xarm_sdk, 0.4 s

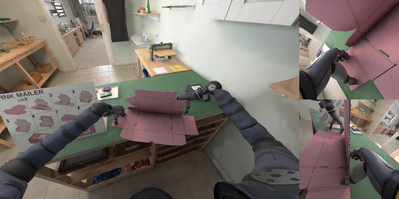R 494 -291 86, -10 27 -96, 68 72 14, 85, tips 14 -4 124, 21 96 126, 4 97 125, -13 98 122, -28 97 106. L 575 72 17, 3 4 -100, -89 46 -1, 80, tips 14 1 125, 21 -94 125, 4 -93 125, -13 -94 122, -27 -95 107. Base. Head -14 42. Camera 130 -21 547, 72 -18 -67, -24 -97 0
right.set_servo_cartesian([494.0, -290.6, 86.3, 171.8, -14.8, 138.5])
right.set_gripper_position(753)
right.move_thumb(14.5, -3.6, 124.2)
right.move_index(20.8, 95.9, 125.8)
right.move_middle(3.9, 97.1, 125.4)
right.move_ring(-12.8, 97.7, 121.7)
right.move_little(-27.8, 96.8, 106.2)
left.set_servo_cartesian([575.1, 71.8, 16.9, -179.5, 2.9, -117.1])
left.set_gripper_position(704)
left.move_thumb(13.9, 1.1, 124.9)
left.move_index(20.9, -93.8, 125.4)
left.move_middle(4.1, -93.2, 125.4)
left.move_ring(-12.8, -93.7, 121.8)
left.move_little(-27.3, -94.6, 106.9)
base.move(0.0, 0.0, 0.0)
head.move(-13.9, 42.0)

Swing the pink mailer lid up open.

right.set_servo_cartesian([499.3, -285.9, 92.2, 170.7, -25.0, 126.5])
right.set_gripper_position(761)
right.move_index(21.8, 98.1, 125.9)
right.move_middle(3.9, 97.1, 125.5)
right.move_ring(-12.8, 97.6, 121.7)
right.move_little(-27.8, 97.6, 106.3)
left.set_servo_cartesian([574.8, 73.1, 11.6, -179.8, 2.9, -116.8])
left.set_gripper_position(697)
left.move_thumb(17.0, -0.3, 124.8)
left.move_index(20.7, -93.5, 125.5)
left.move_middle(3.9, -92.6, 125.2)
left.move_ring(-12.8, -93.4, 121.8)
left.move_little(-27.4, -95.3, 106.4)
head.move(-14.0, 41.9)
